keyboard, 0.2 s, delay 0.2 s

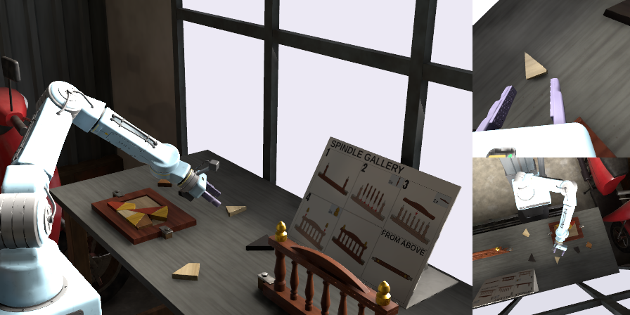R -63 788 1666, 75 67 2, 3 0 -100, 59. Base. Camera 842, 0 36 93, 100 1 0

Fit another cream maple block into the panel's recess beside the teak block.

-
